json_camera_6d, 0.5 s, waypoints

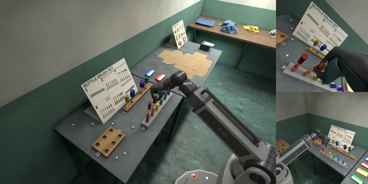R 107 38 979, -4 76 65, -74 -46 49, 4, tips 15 30 121, 16 65 122, 7 33 70, -8 29 64, -17 31 56. Base. Camera 874, 6 -75 -66
{"arm": {"position": [0.107, 0.038, 0.979], "rotation": [-0.671, 0.467, -0.576, -0.741, -0.460, 0.490], "gripper": 0.004, "thumb": [0.015, 0.030, 0.121], "index": [0.016, 0.065, 0.122], "middle": [0.007, 0.033, 0.070], "ring": [-0.008, 0.029, 0.064], "little": [-0.017, 0.031, 0.056]}, "base": [0.000, 0.000, 0.000]}

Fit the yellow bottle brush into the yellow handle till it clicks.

{"arm": {"position": [0.102, -0.015, 0.936], "rotation": [-0.671, 0.467, -0.576, -0.741, -0.460, 0.490], "gripper": 0.023, "thumb": [0.015, 0.018, 0.122], "index": [0.015, 0.077, 0.123], "middle": [0.006, 0.034, 0.082], "ring": [-0.009, 0.031, 0.075], "little": [-0.018, 0.031, 0.068]}, "base": [0.000, 0.000, 0.000]}
